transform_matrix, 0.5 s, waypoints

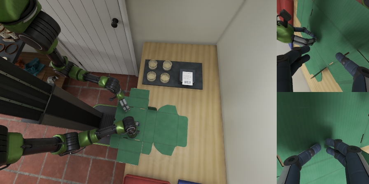R 445 -32 822, 8 34 -94, -2 94 34, 10, tips 0 -13 144, 12 14 146, -12 14 146. L 357 96 897, 45 -58 -68, -34 60 -73, 59, tips 0 39 146, 12 -37 147, -12 -37 147. Base. Camera 565 -126 1881, -13 33 -93, 99 15 -9
right matrix: -0.996 -0.020 0.084 0.445 0.010 0.939 0.344 -0.032 -0.086 0.343 -0.935 0.822; gripper: 0.010; thumb: 0.000 -0.013 0.144; index: 0.012 0.014 0.146; middle: -0.012 0.014 0.146
left matrix: -0.830 -0.336 0.445 0.357 -0.553 0.597 -0.581 0.096 -0.071 -0.728 -0.682 0.897; gripper: 0.059; thumb: 0.000 0.039 0.146; index: 0.012 -0.037 0.147; middle: -0.012 -0.037 0.147
base: 0.000 0.000 0.000

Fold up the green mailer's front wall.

right matrix: -0.996 -0.020 0.084 0.443 0.010 0.940 0.342 -0.035 -0.085 0.342 -0.936 0.810; gripper: 0.046; thumb: 0.000 -0.048 0.149; index: 0.012 0.015 0.147; middle: -0.012 0.015 0.147
left matrix: -0.714 -0.448 0.539 0.253 -0.700 0.453 -0.551 0.080 0.003 -0.771 -0.637 0.832; gripper: 0.060; thumb: 0.000 0.039 0.145; index: 0.012 -0.037 0.146; middle: -0.012 -0.037 0.146
